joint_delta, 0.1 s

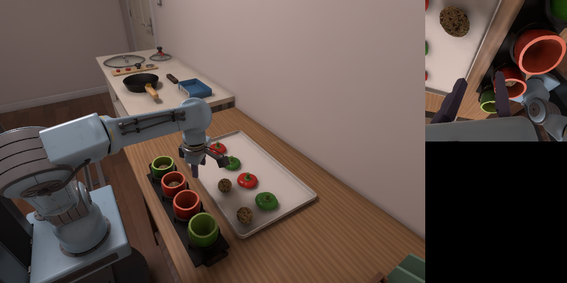R joints 88 36 93 106 -65 95 -145, 425 -180 114, -1 0 -100, -76 -65 0, 49. Torso joints 298. Camera 223 -631 587, 40 70 -59, 87 -50 0

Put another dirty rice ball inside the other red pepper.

R411533423432463511515500
